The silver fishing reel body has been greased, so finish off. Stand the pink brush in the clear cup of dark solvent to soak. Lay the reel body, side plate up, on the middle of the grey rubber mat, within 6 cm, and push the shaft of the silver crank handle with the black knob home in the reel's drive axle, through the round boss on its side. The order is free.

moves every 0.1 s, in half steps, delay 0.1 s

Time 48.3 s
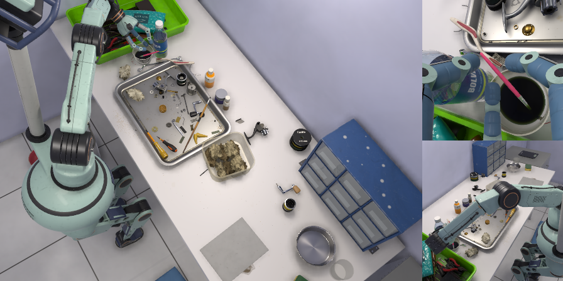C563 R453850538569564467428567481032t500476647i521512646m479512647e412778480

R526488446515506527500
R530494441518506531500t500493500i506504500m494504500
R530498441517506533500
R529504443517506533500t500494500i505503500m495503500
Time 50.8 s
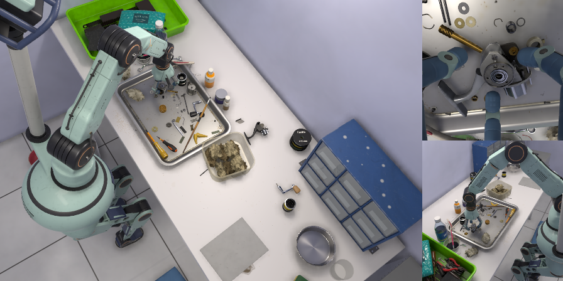C563 R473874500499600500401499510057t500463647i532518646m468519647e446746448

hold
R500502500
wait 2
Rt500506500i496498500m504497500
hold
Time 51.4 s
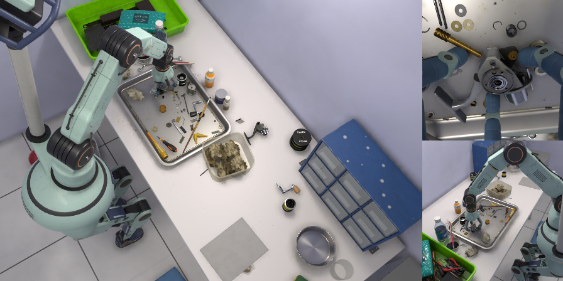C563 R473876500499600500401499510058t500463647i532518646m468519647e447747449

Rt500506500i496498500m504497500
Rt500506500i496497500m505498500
Rt500506500i496497500m505498500
Rt500506500i496497500m505498500
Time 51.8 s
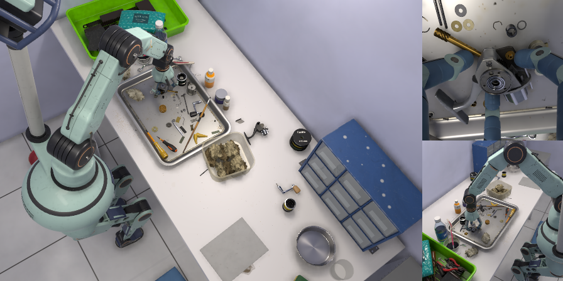C563 R473876500500600500401499510047t500470647i528517647m473516647e447747449

Rt500506500i496498500m504497500
Rt500503499i496498499m504497499
Rt500508496i490494496m511493495
Rt500513494i484490493m517490492
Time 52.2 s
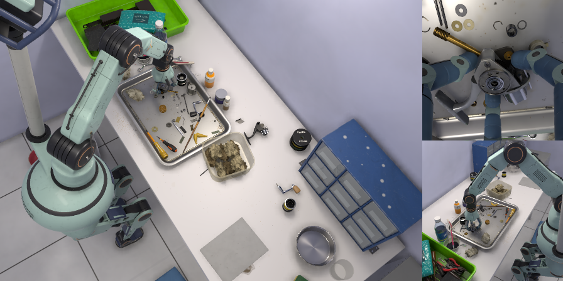C563 R473876500500600500401500511040t500475648i525515647m475515647e447747449

Rt500515494i483489492m518489491
Rt500514494i482489492
hold
Rt500513495m516490493
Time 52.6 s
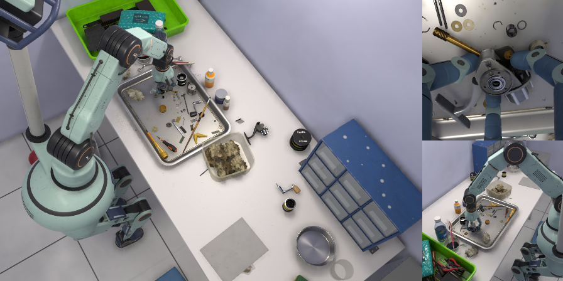C563 R473876500500600500401499510037t500476646i525515647m478514646e447747449

Ri482488491
hold
R500494500
R500482500
R501466498500502500500
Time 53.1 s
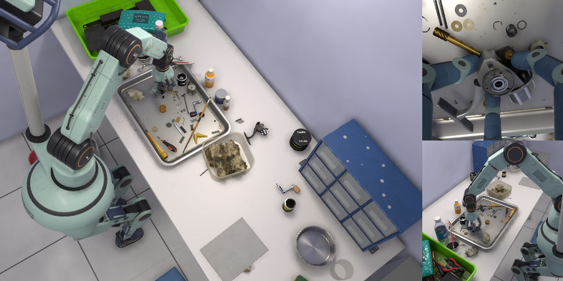C563 R473876500500600500401500511035t500478645i525515647m478513646e447747449

R504448491500504500500m515493493
R509438478500510500500t500511496i487490494m513495495
R520438456500520500500
R530444436498528499500
